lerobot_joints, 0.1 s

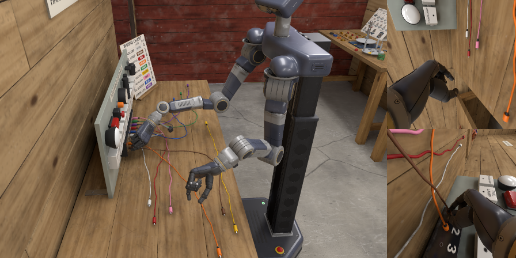R joints -14 40 1 48 43 -41 -116, 693 19 873, 77 1 -64, -1 100 0, 0, tips 15 36 123, 16 58 125, 6 44 68, -10 40 61, -21 40 55. L joints 63 5 -16 114 26 -65 -88, 420 488 971, 32 69 -64, -91 42 0, 13, tips 15 -27 124, 15 -67 125, 7 -44 74, -10 -40 66, -21 -39 60. Torso joints 635. Base. Camera 473 1276 1733, -5 -85 -52, -100 6 0
{"right_j1.pos": -14.3, "right_j2.pos": 39.6, "right_j3.pos": 1.1, "right_j4.pos": 47.7, "right_j5.pos": 42.8, "right_j6.pos": -40.8, "right_j7.pos": -116.4, "right_grip.pos": 0, "right_thumb_x.pos": 14.9, "right_thumb_y.pos": 36.2, "right_thumb_z.pos": 123.3, "right_index_x.pos": 16.2, "right_index_y.pos": 58.1, "right_index_z.pos": 125.1, "right_middle_x.pos": 6.3, "right_middle_y.pos": 43.8, "right_middle_z.pos": 68.3, "right_ring_x.pos": -10.0, "right_ring_y.pos": 40.4, "right_ring_z.pos": 60.8, "right_little_x.pos": -21.1, "right_little_y.pos": 39.8, "right_little_z.pos": 55.1, "left_j1.pos": 62.9, "left_j2.pos": 4.8, "left_j3.pos": -15.8, "left_j4.pos": 114.2, "left_j5.pos": 26.1, "left_j6.pos": -64.6, "left_j7.pos": -88.3, "left_grip.pos": 14, "left_thumb_x.pos": 14.8, "left_thumb_y.pos": -27.0, "left_thumb_z.pos": 124.1, "left_index_x.pos": 15.4, "left_index_y.pos": -67.0, "left_index_z.pos": 125.4, "left_middle_x.pos": 6.5, "left_middle_y.pos": -43.7, "left_middle_z.pos": 73.9, "left_ring_x.pos": -9.9, "left_ring_y.pos": -40.4, "left_ring_z.pos": 65.8, "left_little_x.pos": -21.3, "left_little_y.pos": -39.2, "left_little_z.pos": 59.6, "t1.pos": 635.2, "forward.pos": 0.0, "left.pos": 0.0, "turn_left.pos": 0.0}

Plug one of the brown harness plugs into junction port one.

{"right_j1.pos": -13.9, "right_j2.pos": 41.1, "right_j3.pos": 1.2, "right_j4.pos": 45.5, "right_j5.pos": 43.7, "right_j6.pos": -40.5, "right_j7.pos": -117.6, "right_grip.pos": 0, "right_thumb_x.pos": 19.2, "right_thumb_y.pos": 66.5, "right_thumb_z.pos": 108.1, "right_index_x.pos": 22.3, "right_index_y.pos": 26.3, "right_index_z.pos": 108.1, "right_middle_x.pos": 6.3, "right_middle_y.pos": 43.8, "right_middle_z.pos": 65.7, "right_ring_x.pos": -10.0, "right_ring_y.pos": 40.9, "right_ring_z.pos": 58.1, "right_little_x.pos": -20.9, "right_little_y.pos": 39.8, "right_little_z.pos": 54.2, "left_j1.pos": 62.8, "left_j2.pos": 4.9, "left_j3.pos": -15.9, "left_j4.pos": 114.0, "left_j5.pos": 26.0, "left_j6.pos": -64.5, "left_j7.pos": -88.2, "left_grip.pos": 14, "left_thumb_x.pos": 15.4, "left_thumb_y.pos": -26.5, "left_thumb_z.pos": 124.8, "left_index_x.pos": 15.3, "left_index_y.pos": -67.2, "left_index_z.pos": 125.4, "left_middle_x.pos": 6.5, "left_middle_y.pos": -43.7, "left_middle_z.pos": 73.4, "left_ring_x.pos": -9.9, "left_ring_y.pos": -40.5, "left_ring_z.pos": 65.2, "left_little_x.pos": -21.5, "left_little_y.pos": -39.3, "left_little_z.pos": 59.7, "t1.pos": 635.2, "forward.pos": -0.2, "left.pos": 0.3, "turn_left.pos": 0.0}
